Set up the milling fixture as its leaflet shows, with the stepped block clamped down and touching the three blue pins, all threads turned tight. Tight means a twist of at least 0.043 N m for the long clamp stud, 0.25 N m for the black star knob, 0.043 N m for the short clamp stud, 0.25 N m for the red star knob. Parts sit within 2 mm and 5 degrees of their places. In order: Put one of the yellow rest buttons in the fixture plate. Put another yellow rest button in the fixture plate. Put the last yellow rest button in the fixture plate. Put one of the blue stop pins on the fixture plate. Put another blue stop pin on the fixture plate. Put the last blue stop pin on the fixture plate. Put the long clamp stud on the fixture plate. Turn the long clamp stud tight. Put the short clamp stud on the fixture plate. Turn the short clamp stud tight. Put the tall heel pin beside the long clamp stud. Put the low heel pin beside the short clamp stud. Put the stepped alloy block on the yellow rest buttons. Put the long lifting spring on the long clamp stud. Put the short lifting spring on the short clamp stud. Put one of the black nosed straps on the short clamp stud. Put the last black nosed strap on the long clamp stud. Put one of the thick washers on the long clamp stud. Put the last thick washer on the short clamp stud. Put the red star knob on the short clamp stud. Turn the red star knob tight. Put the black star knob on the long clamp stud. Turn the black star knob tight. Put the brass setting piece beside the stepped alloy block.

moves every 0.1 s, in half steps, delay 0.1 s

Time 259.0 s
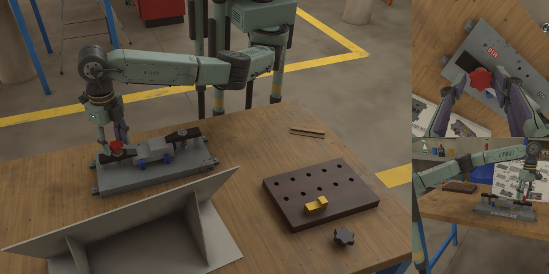C540 R431654426500600500544500590049e513617456

R499500498500380500500
R499500498499380498500
R500500500500380500500
R500500500500380500500
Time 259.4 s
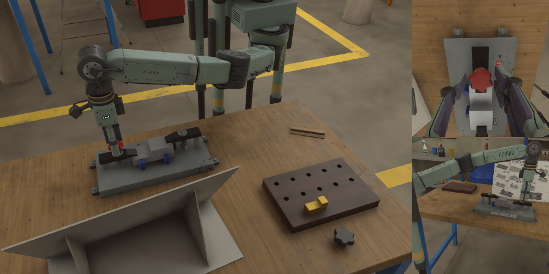C540 R431654426500600500461500592049e513616457

R503500497500380500500
R502500499500378500500
R502500499500378500500
R500500500500380500500
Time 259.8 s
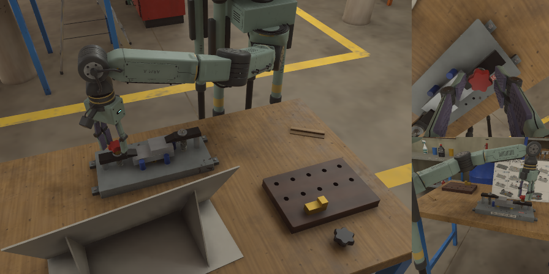C540 R432655426500600500405500530049e514615457

R500500500500382500500
R500500500500380500500
R503500501500384500500
R503498501500400500500
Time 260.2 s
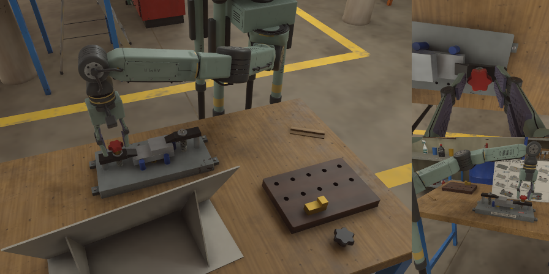C540 R432655426500600500414500449049e514613457

R502500499500426500480
R500500500500458500500
hold
hold
